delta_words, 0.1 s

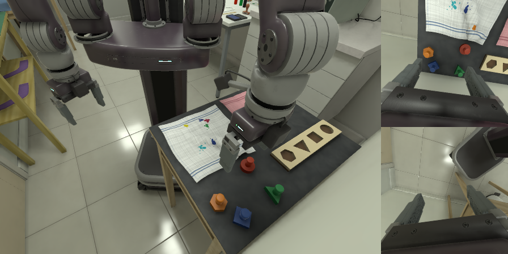R -322 384 411, 0 100 -1, 55 1 84, 94. L 121 310 209, 0 100 1, 85 0 53, 94. Base. Camera 1256, 1 74 67, 100 -2 0

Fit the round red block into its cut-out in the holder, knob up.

R left 1 L right 2 down 4 away 2 B500500500
